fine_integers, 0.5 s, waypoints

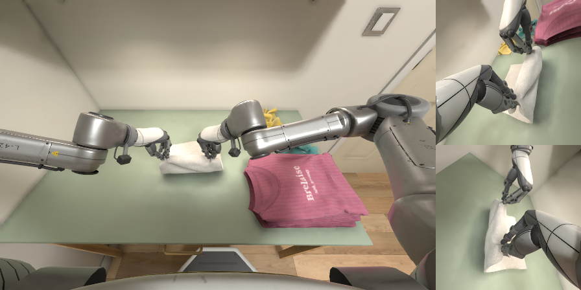R 479 28 877, 6 -1 -100, 37 93 1, 0, tips 17 41 135, 25 54 136, 3 53 135, -11 50 131. L 478 202 877, 7 0 -100, -70 71 -5, 0, tips 17 -40 135, 27 -55 136, 9 -55 137, -11 -52 132. Base. Head 0 49. Camera 133 1 1328, 66 0 -75, 0 -100 0
47851,2788,87705,5882,30195,35,0,1695,4129,13485,2518,5444,13579,258,5263,13505,-1136,5013,13087,47809,20187,87653,-11764,28481,-429,0,1665,-3972,13530,2654,-5451,13588,930,-5498,13684,-1131,-5161,13155,0,0,0,-2,8515

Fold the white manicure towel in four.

51937,3116,88183,5378,30577,-42,0,2166,7762,11603,1943,3253,12483,584,4175,12896,-1120,5194,13171,51017,20470,88209,-12378,28493,-155,0,2158,-7916,11609,1885,-3225,12478,530,-4169,12945,-1132,-5232,13154,8,8,1,-26,8513
